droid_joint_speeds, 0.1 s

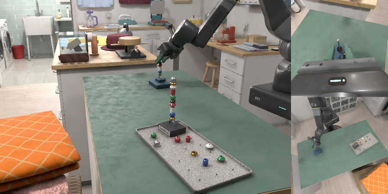R joints 32 41 105 -94 32 -50, 481 -399 128, 14 -72 -68, -98 -19 0, 30. Torso joints 434. Base. Camera 1128 736 407, -42 -84 -34, -89 45 0

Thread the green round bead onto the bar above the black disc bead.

[-0.11, -0.09, 0.10, 0.09, 0.06, 0.01, 0.73, 0.000, 0.000, 0.000, 0.00]
